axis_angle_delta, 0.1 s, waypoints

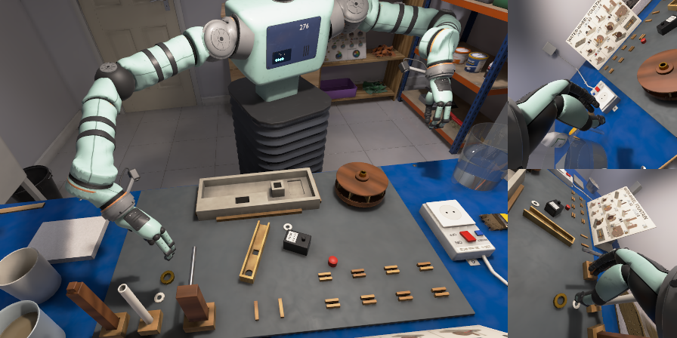R 474 -551 138, 0 1 -100, 83 55 1, 46, tips 13 10 105, 17 69 105, 3 69 105. L 481 211 217, 5 -3 -100, -92 39 -6, 16, tips 13 -25 105, 18 -54 106, 3 -54 105. Base. Camera 887 -469 650, -71 27 -66, 41 91 -7

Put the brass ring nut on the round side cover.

right position: 0.1 -1.9 -7.4; rotation: -0.11 -0.01 -0.99 4.2; gripper: 4.6; thumb: 0.0 0.0 0.0; index: 0.1 0.0 0.0; middle: 0.0 0.1 0.0
left position: 0.0 0.1 0.0; rotation: 0.63 -0.50 -0.60 0.4; gripper: 1.6; thumb: 0.0 0.0 -0.1; index: 0.0 0.0 -0.1; middle: 0.0 0.0 0.0
base: 0.0 0.0 0.0
